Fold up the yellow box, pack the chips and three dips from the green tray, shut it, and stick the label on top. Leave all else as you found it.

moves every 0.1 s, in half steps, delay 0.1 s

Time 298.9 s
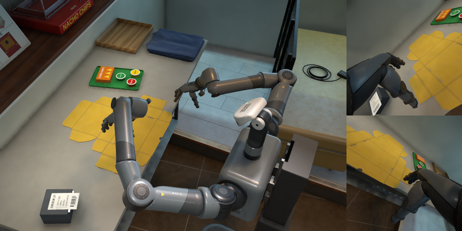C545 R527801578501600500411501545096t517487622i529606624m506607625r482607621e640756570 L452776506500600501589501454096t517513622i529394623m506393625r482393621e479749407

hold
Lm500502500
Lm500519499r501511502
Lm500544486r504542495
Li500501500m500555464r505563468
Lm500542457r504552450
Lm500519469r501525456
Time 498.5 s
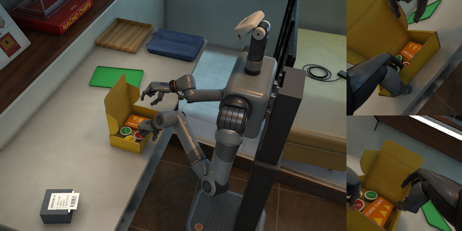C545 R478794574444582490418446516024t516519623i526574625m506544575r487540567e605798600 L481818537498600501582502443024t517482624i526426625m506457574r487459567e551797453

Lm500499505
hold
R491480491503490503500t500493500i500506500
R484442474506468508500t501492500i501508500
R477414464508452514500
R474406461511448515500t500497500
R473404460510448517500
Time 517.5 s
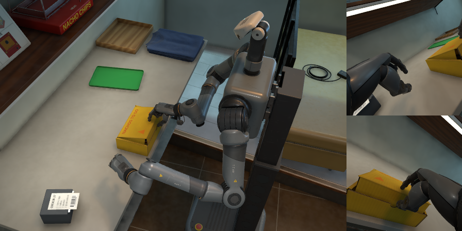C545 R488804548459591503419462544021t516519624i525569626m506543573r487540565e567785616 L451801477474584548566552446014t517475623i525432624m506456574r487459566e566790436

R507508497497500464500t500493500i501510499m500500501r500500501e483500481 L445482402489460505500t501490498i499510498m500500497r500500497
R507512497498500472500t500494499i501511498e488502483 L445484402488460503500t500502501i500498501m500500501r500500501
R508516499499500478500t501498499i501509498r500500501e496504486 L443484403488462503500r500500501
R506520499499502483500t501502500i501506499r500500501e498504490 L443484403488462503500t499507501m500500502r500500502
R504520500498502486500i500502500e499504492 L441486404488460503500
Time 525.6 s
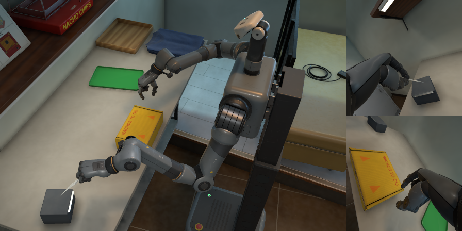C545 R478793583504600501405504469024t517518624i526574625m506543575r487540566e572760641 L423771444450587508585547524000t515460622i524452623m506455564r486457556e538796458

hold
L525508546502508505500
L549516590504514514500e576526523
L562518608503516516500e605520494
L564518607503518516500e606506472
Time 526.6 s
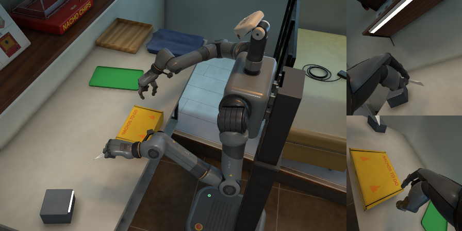C545 R478793583504600501405504469024t517518624i526574625m506543575r487540566e572760641 L443777481442577526581559508000t515460622i524451624m506455564r486457556e568798454

L526506567514546487500
L522506563517550484500
L518504560517550484500
L517502562516550482500
L516500565516550482500e440458444
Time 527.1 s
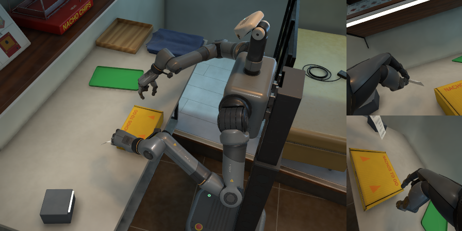C545 R478793583504600501405504469024t517518624i526574625m506543575r487540566e572760641 L452780500467577555584550481000t515460622i524451624m506455564r486457556e564790436

L516502565516550482500e436466465
L517504562516550482500e431476483
L517504562516550482500
L516504565516550482500
L518504569517550484500
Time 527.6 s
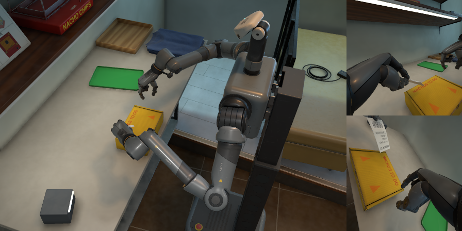C545 R478793583504600501405504469024t517518624i526574625m506543575r487540566e572760641 L458781517509570571576541449000t515460622i524451624m506455564r486457556e547783428

L518506569517550484500
L518508569515546484500
L519512566516540486500t505489496
L520520563516528493500
L519528557516516497500
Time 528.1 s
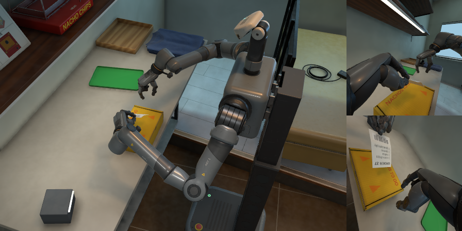C545 R477793583504600501405504469024t517518624i526574625m506543575r487540566e572760641 L465782535549556567554541427000t515460622i524451624m506455564r486457556e529784441

L518534555516506502500
L517536552517500503500
L514538540515500504500
R501502493 L508538523512500503500
R504516461501500493500 L503536501510498502500
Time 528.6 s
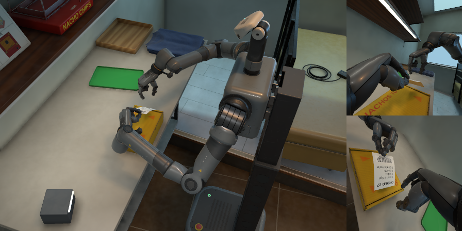C545 R478793583504600501405504469024t517518624i526574625m506543575r487540566e572760641 L469791549554546571548552430000t516460622i524451624m506455564r486457556e530791452

R507530429504500485500 L497534484
R505536419507500481500 L493532475500500500500
R501538429506500484500 L492532473497500499500
R497540449503500488500 L491530475493500499500
R493538466502500490500 L495528478490500498500
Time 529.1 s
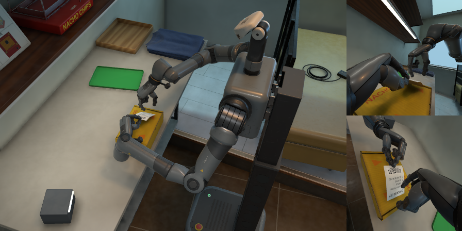C545 R479800568516599505406516470024t517518624i526574625m506543575r487540566e561764633 L468799546553543573549555432000t516460622i524451624m506455564r486457556e532792454

R495522485 L497516488493500499500
hold
R502500499
hold
hold
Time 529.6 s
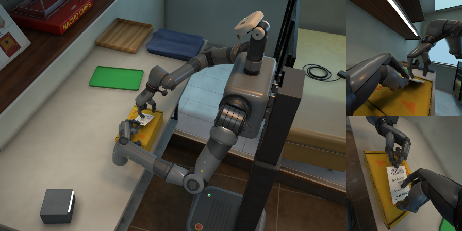C545 R478805563520598506407521470024t517518624i526574625m506543575r487540566e557766629 L468803543553546571549552430000t516460622i524451624m506455564r486457556e532792453

L500500500
hold
R497498499
hold
R500498500
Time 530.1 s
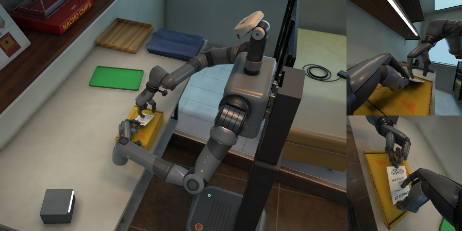C545 R478805563520598506407521470024t517518624i526574625m506543575r487540566e557766629 L468803543553546571549552430000t516460622i524451624m506455564r486457556e532792453

hold
hold
R503508512 L500502500
R507516521 L500506500
R505520515
R502520505
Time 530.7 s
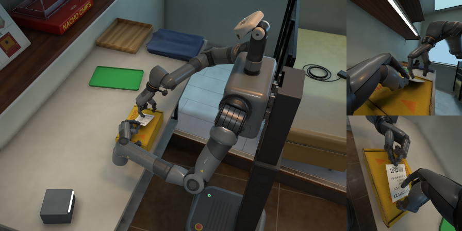C545 R479807565520598506407521470024t517518624i526574625m506543575r487540566e559766630 L467804543553546571549552430000t516460622i524451624m506455564r486457556e532792453

R501520502
R502520499 Lt506488496
R503520501
Ri500504501
Lt505491497i499507497
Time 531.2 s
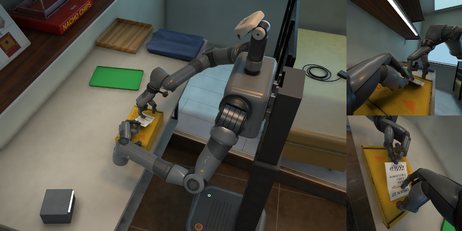C545 R478809566518598505407519470022t517518624i526571624m506543575r487540566e560767630 L468804543553546571549552430000t516459622i524451624m506455564r486457556e532792453

Ri501506501 Lt505495499i500503499
Lt504497499i500502499m500500501r500500501
Ri501507502
Ri501508502
L496500502t504496499m500500501r500500501
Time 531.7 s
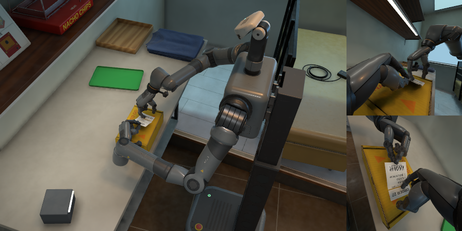C545 R478809566518598505407518470022t517518624i526571624m506543575r487540566e560767630 L468804543553546571549552430000t516460623i524450624m506455564r486457557e532792453

Ri501509502 Li500504499
Lt503495499
Ri501510501
Ri501511501
Lt502497499i500502499
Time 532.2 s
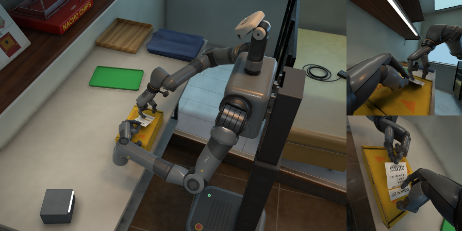C545 R479809566518598505407518470022t517518624i526571625m506543575r487540566e560767630 L468804543553546571549552430000t516460623i524450624m506455565r486457558e532792453

Ri501512501 Lt500500499i500500499
Lt500501500i500499500
Ri501512501 Lt500502500i500498500
Ri501513501 Lt501503500i500497500
Lt501504500i501497500
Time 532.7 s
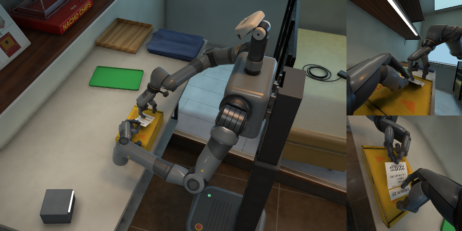C545 R479809566518598505407518469023t517518624i526572624m506543575r487540566e561767630 L468804543553546571549552430000t516461623i524449624m506455565r486457558e532792453

Lt501511501i501489501m500501504r500501503
Ri501514502 L497502499t501514501i501489501m500500506r500502506
Lt502515501m500500506r500502506
Ri501514501 Lt502512501m500500505r500501505
Lt502509501i500498500m500501504
